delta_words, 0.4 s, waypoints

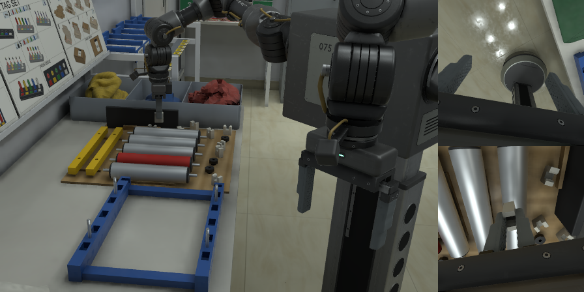R -189 578 1622, 0 100 0, -11 0 99, 15. L 179 358 591, 0 100 0, -68 0 73, 110. Base. Camera 691, 1 39 92, 100 -3 0

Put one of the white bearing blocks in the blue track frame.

R left 55 up 8 near 145 ccw 16 close 15 L right 0 B500500500
